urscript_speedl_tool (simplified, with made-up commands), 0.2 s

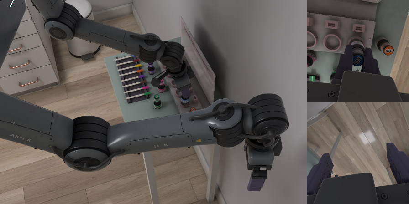R 176 806 415, 0 100 0, -7 0 -100, 94. L 40 1063 862, 20 98 5, 25 0 -97, 20. Base. Camera 1162, -6 79 61, 100 7 0

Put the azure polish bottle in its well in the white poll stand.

right: speedl(in_tool([0.000, 0.000, 0.000, 0.00, 0.00, 0.00]), a=5)
right: rq_move(0)
left: speedl(in_tool([-0.002, -0.003, 0.021, 0.04, 0.00, -0.22]), a=5)
left: rq_move(214)
set_base([0.000, 0.000, 0.00])
